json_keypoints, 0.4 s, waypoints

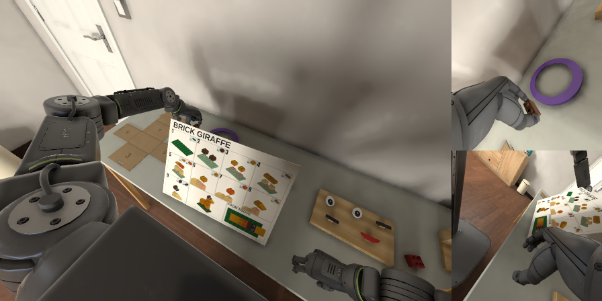R 263 -120 847, -1 0 -100, 7 100 0, 47, tips 13 9 104, 20 68 105, 5 69 105, -9 34 55, -18 32 50. L 559 468 857, 0 0 -100, -91 41 0, 16, tips 15 -19 104, 12 -57 105, 5 -38 53, -8 -34 48, -18 -34 44. Base. Head 31 50. Camera 118 41 1405, 55 33 -77, 52 -86 0
{"right": {"points": [264.1, -120.8, 966.6, 260.9, -153.7, 846.6, 265.9, -87.3, 846.7], "thumb": [12.6, 9.4, 104.2], "index": [19.9, 68.3, 105.4], "middle": [5.5, 68.9, 105.0], "ring": [-8.5, 34.2, 55.3], "little": [-18.2, 32.3, 49.6]}, "left": {"points": [559.4, 467.6, 977.5, 543.2, 474.9, 857.4, 575.7, 460.4, 857.5], "thumb": [15.5, -19.2, 104.4], "index": [12.2, -57.2, 105.3], "middle": [5.4, -37.8, 52.9], "ring": [-7.9, -34.2, 48.4], "little": [-18.0, -33.9, 43.8]}, "base": [0.0, 0.0, 0.000], "head": [0.541, 0.878]}

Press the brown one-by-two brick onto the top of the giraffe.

{"right": {"points": [264.7, -121.0, 966.4, 261.5, -153.9, 846.3, 266.5, -87.5, 846.5], "thumb": [13.0, 8.6, 104.3], "index": [19.8, 68.0, 105.5], "middle": [5.4, 69.0, 105.0], "ring": [-8.5, 34.2, 55.4], "little": [-17.9, 32.3, 49.6]}, "left": {"points": [632.9, 386.8, 1029.8, 624.7, 392.9, 909.8, 641.4, 381.5, 909.8], "thumb": [15.3, -43.1, 96.4], "index": [16.6, -33.7, 96.9], "middle": [5.3, -37.3, 53.6], "ring": [-8.9, -35.2, 47.4], "little": [-18.0, -34.9, 42.8]}}
